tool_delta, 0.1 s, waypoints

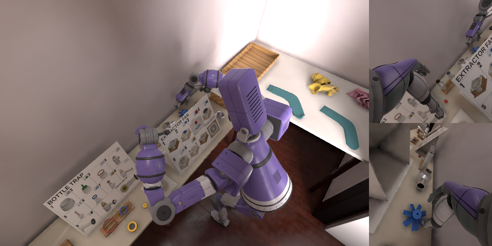R -35 1152 940, 0 100 0, -83 0 -55, 46, tips 15 16 124, 24 77 125, 6 77 125, -10 40 66. L -199 915 529, 0 100 0, 52 0 -85, 96, tips 15 12 123, 21 -106 124, 4 -106 125, -13 -107 122. Base. Camera 2097, -2 82 57, 100 2 0

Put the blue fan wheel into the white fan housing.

R512500541500500500499t500500500i500500500m500500500r499500500 L500501501 B500500500
